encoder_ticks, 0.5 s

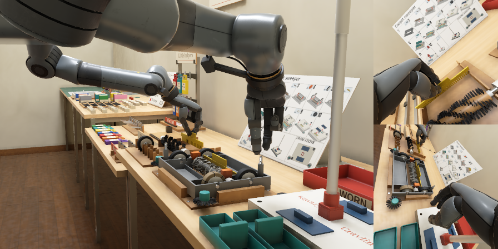R joints 1 64 -24 126 60 -52 -8, 463 -220 974, 0 -1 -100, 66 76 0, 26, tips 16 26 123, 25 68 125, 6 68 124, -13 40 66. L joints -2 48 -22 101 24 -42 29, 549 357 895, 8 0 -100, -100 5 -8, 0, tips 17 -38 123, 24 -53 124, 6 -53 124, -14 -43 56. Torso joints 796. Base. Camera 82 -846 1130, 34 92 -16, 94 -35 0
2054,2772,1774,3484,2729,1456,1956,26,16,26,123,25,68,125,6,68,124,-13,40,66,2029,2600,1803,3197,2325,1569,2382,0,17,-38,123,24,-53,124,6,-53,124,-14,-43,56,796,0,0,2048

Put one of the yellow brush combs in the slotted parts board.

2054,2772,1774,3484,2730,1456,1956,27,16,25,123,26,69,125,6,69,125,-13,41,66,2031,2585,1795,3172,2314,1587,2378,0,18,-44,121,24,-49,123,6,-49,123,-13,-43,56,796,0,0,2048
